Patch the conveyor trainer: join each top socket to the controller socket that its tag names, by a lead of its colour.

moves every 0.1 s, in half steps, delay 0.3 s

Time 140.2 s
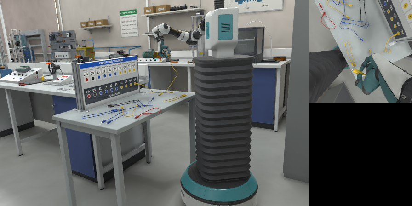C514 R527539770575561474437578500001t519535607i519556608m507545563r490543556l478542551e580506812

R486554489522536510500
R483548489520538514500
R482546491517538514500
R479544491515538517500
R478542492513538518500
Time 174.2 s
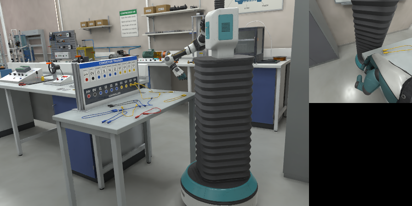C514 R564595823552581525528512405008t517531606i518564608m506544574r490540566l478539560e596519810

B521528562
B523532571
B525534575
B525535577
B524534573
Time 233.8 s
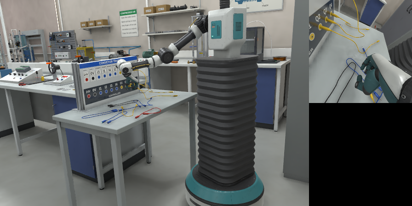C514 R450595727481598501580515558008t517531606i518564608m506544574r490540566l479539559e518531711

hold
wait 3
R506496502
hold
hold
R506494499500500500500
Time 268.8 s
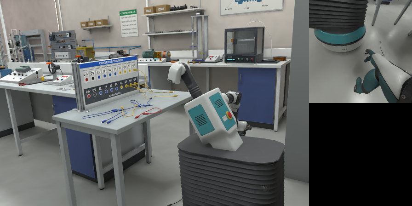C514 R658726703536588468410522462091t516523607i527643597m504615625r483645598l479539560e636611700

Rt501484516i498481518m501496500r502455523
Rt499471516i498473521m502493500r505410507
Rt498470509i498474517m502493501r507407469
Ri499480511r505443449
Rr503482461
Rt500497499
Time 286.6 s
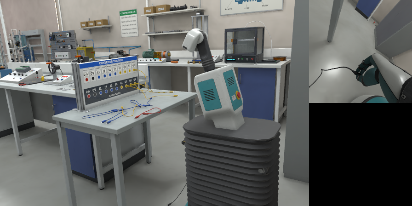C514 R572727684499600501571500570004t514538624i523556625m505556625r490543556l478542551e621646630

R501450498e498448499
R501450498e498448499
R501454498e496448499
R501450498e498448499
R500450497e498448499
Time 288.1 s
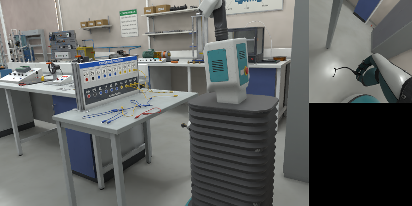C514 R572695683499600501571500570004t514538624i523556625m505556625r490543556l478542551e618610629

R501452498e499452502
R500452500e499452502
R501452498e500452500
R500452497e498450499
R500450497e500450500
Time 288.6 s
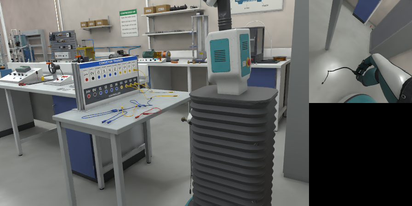C514 R573683683500600501571500570004t514538624i523556625m505556625r490543556l478542551e618598629

R500452497e498450499
R501452498e500450500
R501452498e499450502
R501452498e499450502
R500456497e496450502
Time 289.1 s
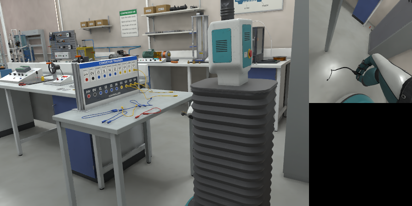C514 R573673683500600500571500570004t514538624i523556625m505556625r490543556l478542551e618587628

R500464497e492450504
R498470499e492460504
R500478500e496472502
R500486500e500488500
hold
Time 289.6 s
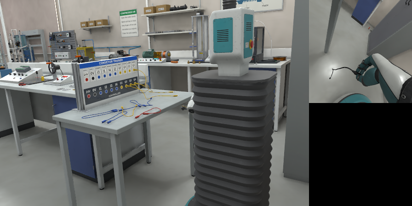C514 R573663683500600500571500570004t514538624i523556625m505556625r490543556l478542551e617575628

hold
R500494497
hold
hold
hold
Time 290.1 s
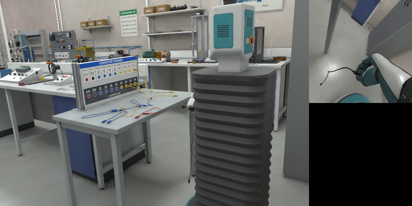C514 R573660683500600500571500570004t514538624i523556625m505556625r490543556l478542551e616571629

R497486500e499488502
R497470500e499474502
R497458500e499460502
R501462498e499462502
R501478498e497476503
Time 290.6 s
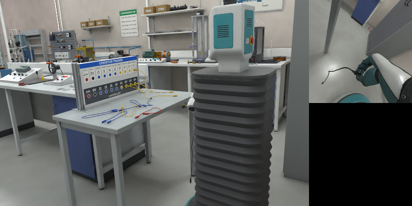C514 R573660682500600500571500570004t514538624i523556625m505556625r490543556l478542551e617571628

hold
hold
hold
hold
Rt503521492m500489494
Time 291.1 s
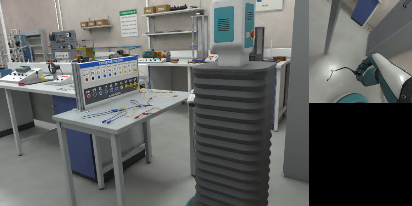C514 R573654683500600500571500570004t514538624i523556625m505556625r490543556l478542551e616564628

hold
hold
hold
hold
hold
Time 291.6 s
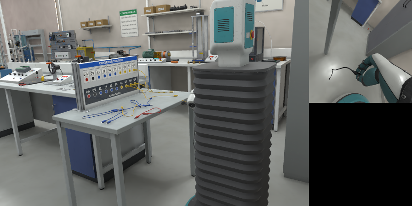C514 R573654683500600500571500570004t514537624i523556625m506556625r490543556l478542551e616565628

hold
hold
hold
hold
hold
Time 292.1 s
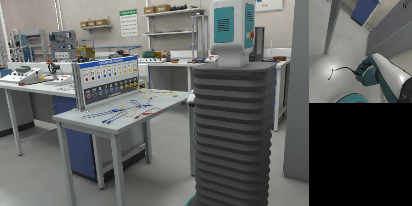C514 R573654683500600500571500570004t515537624i523556625m506556625r490543556l478542551e616565628

hold
Rt502522491i499489496m500490495
hold
hold
hold
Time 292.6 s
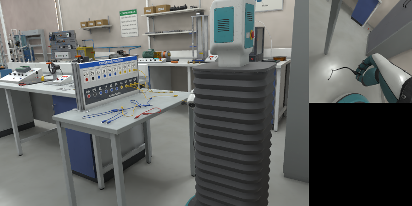C514 R573654683500600500571500570004t515537624i523556625m506556625r490543556l478542551e616565628

hold
hold
hold
hold
hold
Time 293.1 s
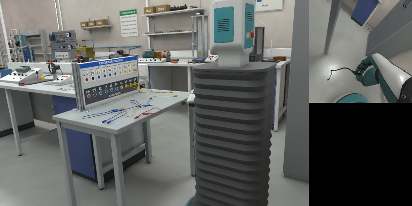C514 R573654683500600500571500570004t515537624i524555625m507556625r490543556l478542551e616565628

hold
hold
hold
R502498501502496501500
R503500503503492503500
R507502508506488505500
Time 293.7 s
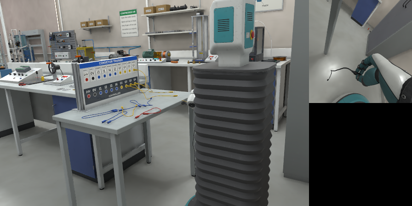C514 R573654683500600500571500570004t515537624i524555625m507556625r490543556l478542551e616565628

R505502509508484506500
R508500509511480506500
R508498509511478509500
R510498510512474510500t503523491
R508496512514470511500
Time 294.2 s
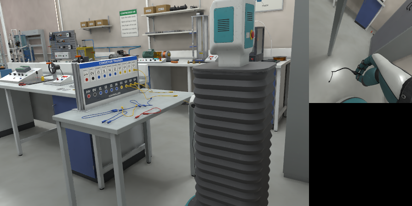C514 R574654684496600504565499576004t515537624i524555625m507556625r490543556l478542551e619565627

R505494509516466513500
R504490508516464513500
R502484507517462511500
R501480506517462511500
R497478503516462513500
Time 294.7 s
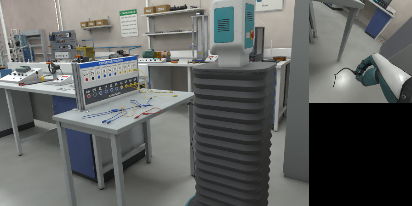C514 R576654687486598512545495589004t515537624i524555625m507556625r490543556l478542551e629564624

R496476502516462513500
R493472499514460511500
R493470499514460511500
R491466498514460511500
R491466498514462511500
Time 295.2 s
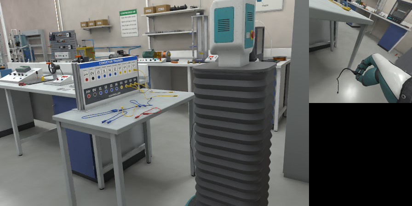C514 R575650689472594518517486598004t515537624i524555625m507556625r490543556l478542551e641561622

R488464498512462510500
R486462499512460510500
R487458497512460510500
R487458497512460510500
R485456496512460510500
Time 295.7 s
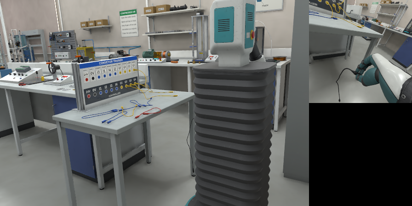C514 R572642688458589517486476596004t515537624i524555625m507556625r490543556l478542551e651557624

R483454496511460509500
R481454495511460509500
R481454498511460509500
R483456496509464508500
R483460496508468506500
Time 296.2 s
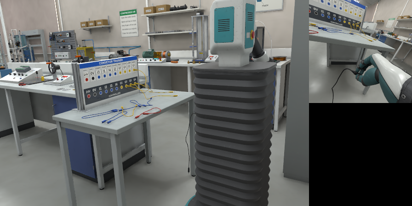C514 R569632687447584510459465584004t515537624i524555625m507556625r490543556l478542551e659551630

R482462493506470505500t504523491m499491496
R479458494506468505500
R476450491508464506500
R473446491508460506500
R473442491509458508500
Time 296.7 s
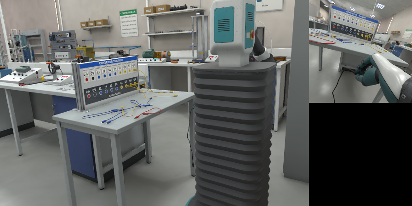C514 R566623686441581500440456566004t515537624i524556625m507556625r490543556l478542551e663546638

R473440489509458508500
R474440487509458508500
R474440487509458508500
R474436487509458508500
R474434487509460508500
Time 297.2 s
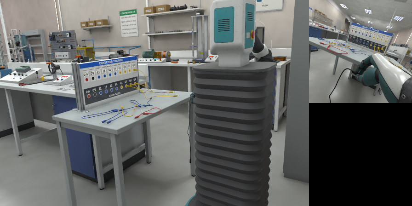C514 R561610683439578486424448540004t516537624i524556626m507556625r490543556l478542551e664540647

R476432488508460506500
R477432487508460506500
R477430487511458506500
R480430486512458507500
R481426485513460506500
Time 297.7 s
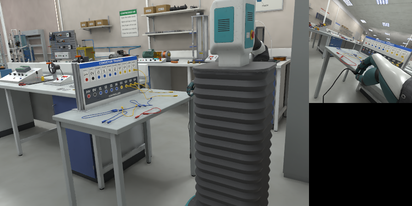C514 R556595679442576471419442509004t516537624i524556626m507556625r490543556l478542551e663535657

R483424486513460506500
R483422486513460506500
R486420489515460507500
R489416488518462507500
R490414487519462505500
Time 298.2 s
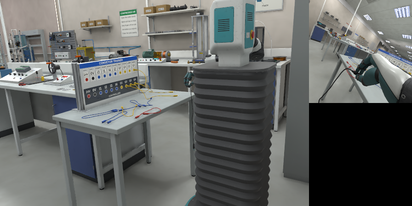C514 R552578676450577461425439476004t516537624i524556626m507556625r490543556l478542551e659530666

R492414488519462505500
R494414488519464505500
R497410487521464506500
R498408486523464506500
R501410486525466504500
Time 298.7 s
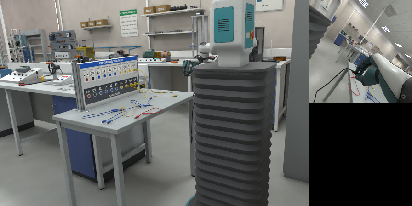C514 R550559673459581458440442446004t516537624i524556626m507556625r490543556l478542551e654524675

R504410485526466506500
R507410485528468507500
R508412486528470507500
R511414486531472507500
R513416490531472507500
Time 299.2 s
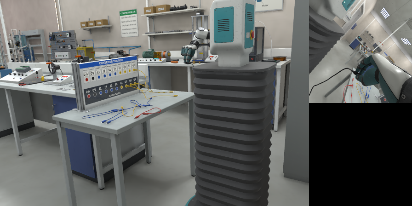C514 R551538671466587465462453421004t516537624i524556626m507556625r490543556l478542551e648517682

R515418491533474506500
R511420496535478508500
R508422499538482510500
R502424507537488515500
R497424513536492516500
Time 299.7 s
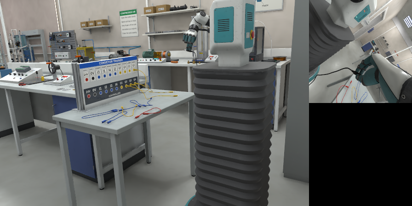C514 R555519669467592481484475405004t516537624i524556626m507556625r490543556l478542551e642511687

R486424524536498519500
R474424536534504522500
R458424549529510528500
R448426558523516532500
R440430568515520533500
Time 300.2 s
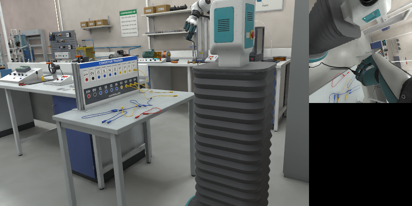C514 R554501674456589507492503400004t516537624i524556626m507556625r490543556l478542551e635506691

R434434575510524532500
R430442580505528532500
R429450582503530531500
R433460577500528528500
R441470570500526523500
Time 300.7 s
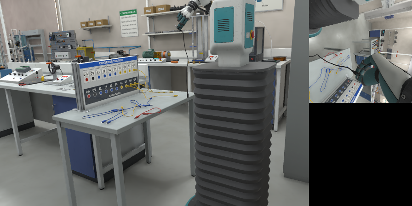C514 R540485691438574526475513404004t516537624i524556626m507556625r490543556l478542551e620507693

R461482545499518514500
hold
R497496500
hold
hold
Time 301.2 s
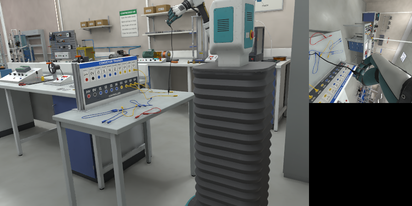C514 R527477707432563538455506411004t516537624i524556626m507556625r490543556l478542551e605510692

hold
hold
R498496493
R499496492
hold
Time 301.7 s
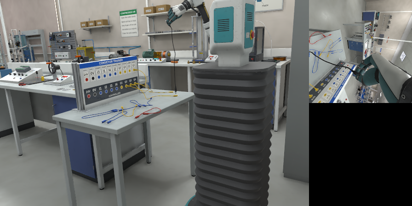C514 R527477707432562539455506411004t516537624i524556626m507556625r490543556l478542551e605510692

hold
hold
hold
R483494517499508504500
R467492538498516509500
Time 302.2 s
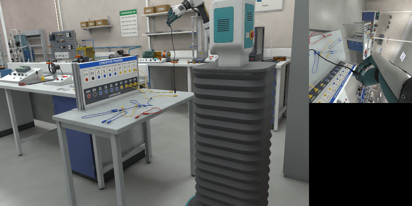C514 R527477706432562539455506411004t516537624i524556626m507556625r490543556l478542551e605510692

R458492546497518510500
R463496540498516509500
R472496529498512506500
R481496521499510504500
hold
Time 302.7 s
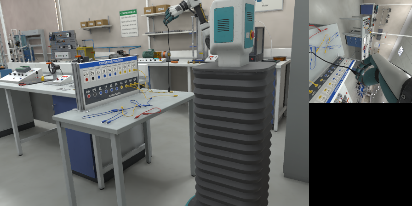C514 R521477714433560543447502415004t516537624i524556626m507556625r490543556l478542551e599511691

hold
R500496497
R500498497
hold
hold
